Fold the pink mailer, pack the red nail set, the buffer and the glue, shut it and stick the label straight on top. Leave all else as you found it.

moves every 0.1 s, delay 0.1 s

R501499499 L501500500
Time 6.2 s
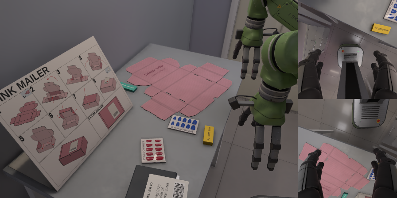C537 R589612453500600500492500400126t518426647i518574647m482574647r482426647e652577417 L569616361500600500509500600126t518574647i518426647m482426647r482574647e635569324

R497500496
R491502490
R482503483e493499503
R473505475
R468506470 L500499499
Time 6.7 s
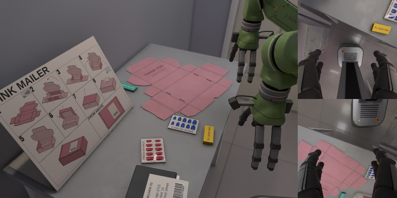C537 R582614446501600500491500400126t518426647i518574647m482574647r482426647e649577419 L569616361500600500508500600126t518574647i518426647m482426647r482574647e635569324

R467506469
R468505469
R468505469
R473504474
R480503481
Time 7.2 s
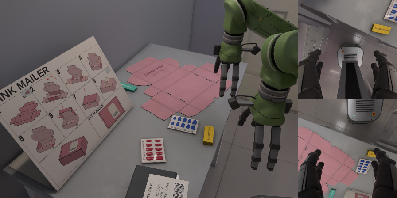C537 R564617431501600500491500400126t518426647i518574647m482574647r482426647e636580420 L569616361500600500509500600126t518574647i518426647m482426647r482574647e635569324

R489501488
hold
R501499499
hold
hold
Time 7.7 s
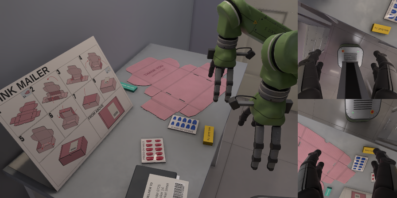C537 R561618428500600500491500400126t518426647i518574647m482574647r482426647e633581420 L569616361500600500509500600126t518574647i518426647m482426647r482574647e635569324

hold
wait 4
R501500501
R502501502502499500500
R503503504504497500500
R504506507506495499500
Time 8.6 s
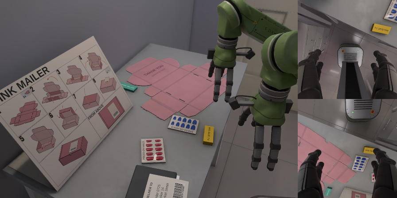C537 R561618429500600502493502400126t518426647i518574647m482574647r482426647e634581420 L569616361500600500509500600126t518574647i518426647m482426647r482574647e635569324

R504507509508494499500
R505508511510493499500
R505509513511492499500e507500498
R504510515513490499500e509499498
R503510516515488499500
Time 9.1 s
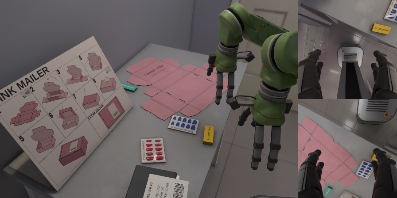C537 R563623435502598519506519402126t518426647i518574647m482574647r482426647e637582419 L569616361500600500508500600126t518574647i518426647m482426647r482574647e635568324

R503509518517486498500
R501507518518484498500
R499506518519481499500
R496505516520479499500
R493503514521478499500
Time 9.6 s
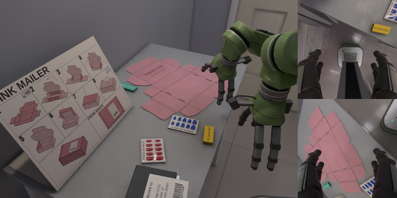C537 R563627446494587549535548420126t518426647i518574647m482574647r482426647e644585418 L569616361500600500508500600126t518574647i518426647m482426647r482574647e635568324

R489501510521476499500
R486499506522473500500
R483497501522472501500
R481496495522472503500
R480493491521472506500
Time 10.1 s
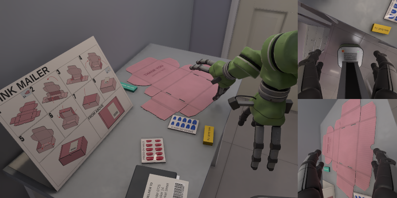C537 R554626450466562571564570469126t518426647i518574647m482574647r482426647e653587419 L569616361500600500509500600126t518574647i518426647m482426647r482574647e635568324

R481490489519474510500
R484485489515477515500
R488479493509481522500
R493476498502487525500
R497475502496491525500
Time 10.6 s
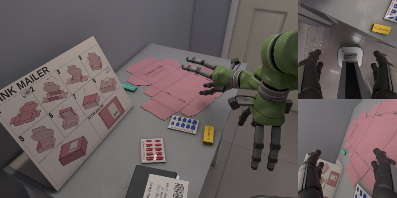C537 R544618446426527562545588516126t518426647i518574647m482574647r482426647e666588421 L569616361500600500509500600126t518574647i518426647m482426647r482574647e635568324

R499475504492492524500
R500476502491490521500
R497478495491487518500
R490482482493482512500
R482489467500476503500
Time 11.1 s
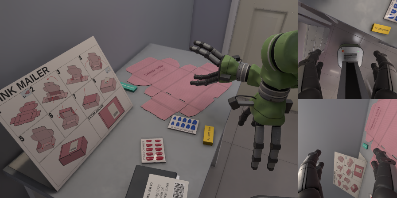C537 R541605444410503543507600507126t518426647i518574647m482574647r482426647e674588419 L569616361500600500508500600126t518574647i518426647m482426647r482574647e635568324

R478497455508472496500
R476503448515471491500
R478509444521470489500
R482512442526469488500
R489515446528470488500
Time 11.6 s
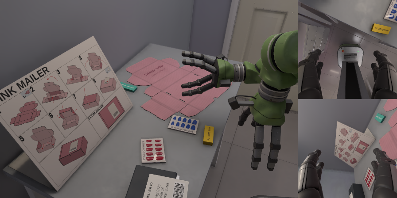C537 R529606417401513495510593534126t518426647i518574647m482574647r482426647e664579418 L569616361500600500509500600126t518574647i518426647m482426647r482574647e635568324

R495518453528471489500
R499520461527472489500
R503519469525473489500
R506517478522476490500
R508515487519479489500
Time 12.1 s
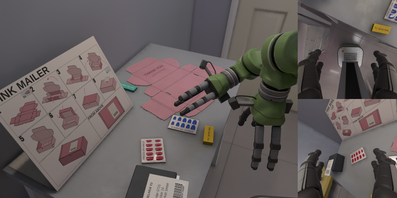C537 R528618395419544461498564577126t518426647i518574647m482574647r482426647e652570418 L569616361500600500509500600126t518574647i518426647m482426647r482574647e635568324

R510512494516483488500
R510508501512487488500
R511506507509491487500
R510503512507494487500
R510500514505497487500
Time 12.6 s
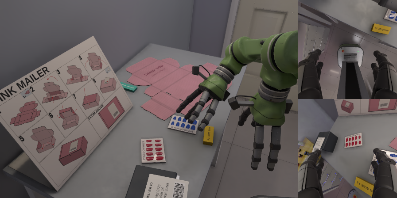C537 R533624394442569457490546588126t518426647i518574647m482574647r482426647e644565419 L569616361500600500509500600126t518574647i518426647m482426647r482574647e635568324

R510498516503500487500
R509496517502502488500
R508495517502503489500
R508494517502503490500
R507494516501503492500
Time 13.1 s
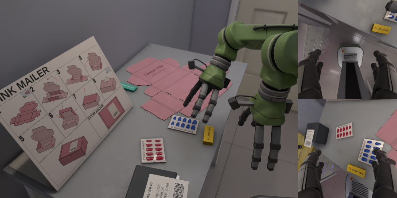C537 R538623404458582461501543590126t518426647i518574647m482574647r482426647e640560420 L569616361500600500509500600126t518574647i518426647m482426647r482574647e635568324

R507495513501504493500
R506496511501504494500
R505497510501503495500
R503497507501502497500
R503498504501501498500
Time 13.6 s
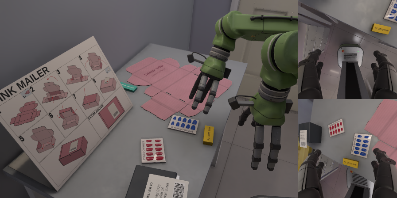C537 R541621410466587464512542590126t518426647i518574647m482574647r482426647e639557420 L569616361500600500509500600126t518574647i518426647m482426647r482574647e635568324

hold
hold
hold
L501500499
L499501497498499501500
L496504492496498503500
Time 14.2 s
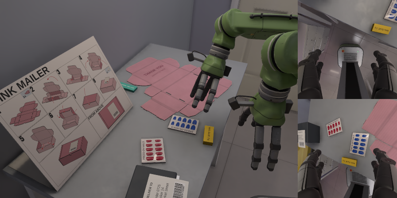C537 R542621411467588465513541590126t518426647i518574647m482574647r482426647e639557420 L569617360500600499508501600126t518574647i518426647m482426647r482574647e635568324

L493506485493497505500
L490508479489495508500
L486508473486494510500
L482507468483494513500
L480505463481494515500e505504498
